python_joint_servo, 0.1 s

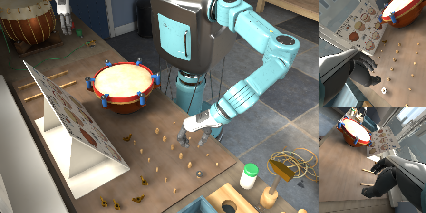R joints 69 71 -34 107 99 -80 -21, 499 -330 211, 0 0 -100, 62 79 0, 60, tips 15 9 124, 21 84 125, 4 84 125. L joints 93 72 -78 71 115 -65 -52, 568 466 129, 1 -1 -100, -71 70 -1, 28, tips 15 -25 125, 24 -69 125, 7 -68 125. Torso joints 188. Base. Camera 1046 800 790, -52 -53 -67, -71 71 -1
right.servo_j([1.196, 1.247, -0.591, 1.871, 1.732, -1.390, -0.358])
right.gripper.move(0.060)
right.move_thumb(0.015, 0.009, 0.124)
right.move_index(0.021, 0.084, 0.125)
right.move_middle(0.004, 0.084, 0.125)
left.servo_j([1.625, 1.256, -1.365, 1.247, 2.010, -1.135, -0.907])
left.gripper.move(0.028)
left.move_thumb(0.015, -0.025, 0.125)
left.move_index(0.024, -0.069, 0.125)
left.move_middle(0.007, -0.068, 0.125)
torso.move(0.188)
base.move(0.000, 0.000, 0.000)

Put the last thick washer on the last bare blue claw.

right.servo_j([1.196, 1.247, -0.591, 1.870, 1.732, -1.391, -0.359])
right.move_index(0.021, 0.083, 0.125)
right.move_middle(0.004, 0.085, 0.125)
left.servo_j([1.563, 1.186, -1.355, 1.045, 2.044, -1.126, -1.028])
